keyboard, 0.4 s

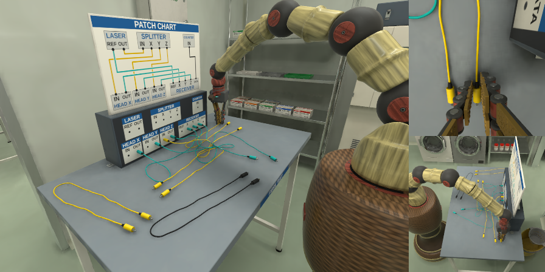R 84 395 1115, 7 99 11, -86 0 51, 12. Base. Camera 418, -1 40 92, 100 2 0

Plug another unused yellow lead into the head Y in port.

> d4 r63 s53 q6 x12
